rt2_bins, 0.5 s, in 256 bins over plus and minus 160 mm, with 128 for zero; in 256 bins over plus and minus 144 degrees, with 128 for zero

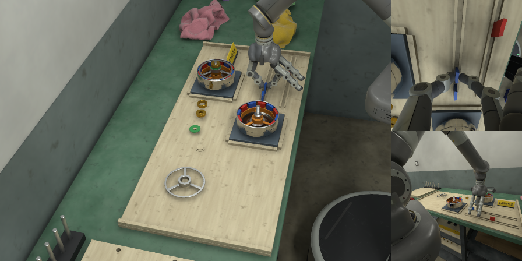R 546 94 51, -5 -2 -100, -92 -39 5, 6, tips 0 -15 176, 30 124 157, 0 14 179, -30 124 157. Camera -224 1376 1174, 49 -56 -67, -78 -62 -6

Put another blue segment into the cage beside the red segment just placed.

0 128 128 138 128 128 128 255 128 145 118 128 120 135 128 101 111 128 120 134
